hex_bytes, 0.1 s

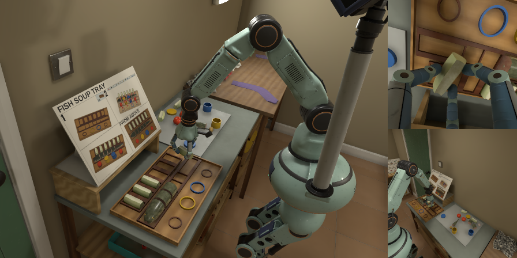R 47 773 959, 0 100 1, -64 0 -77, 38, tips 0 -29 146, 23 13 146, -22 13 146. Base. Camera 885, 6 56 83, 99 -11 0

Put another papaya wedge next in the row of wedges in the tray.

76492F82E7FB805735D72800800800800800800800800800800800800
